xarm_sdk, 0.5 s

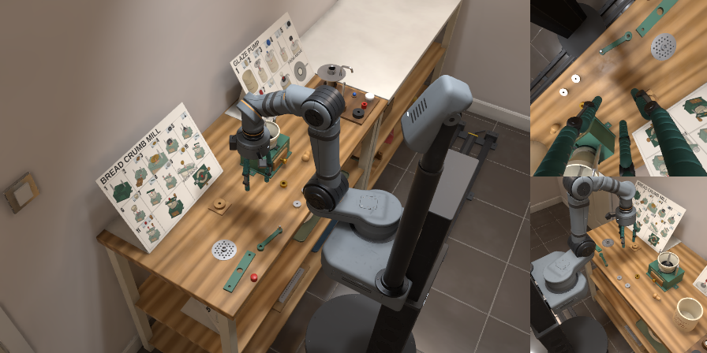R 463 33 162, 1 -1 -100, -3 100 -1, 66. Base. Camera -157 994 1423, 35 -58 -74, -86 -52 0
arm.set_servo_cartesian([463.0, 33.3, 161.9, -179.5, 0.6, -178.2])
arm.set_gripper_position(441)
base.move(0.0, 0.0, 0.0)

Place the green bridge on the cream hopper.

arm.set_servo_cartesian([417.4, 141.9, 126.3, -179.5, 0.4, -163.0])
base.move(0.0, -0.2, 0.0)
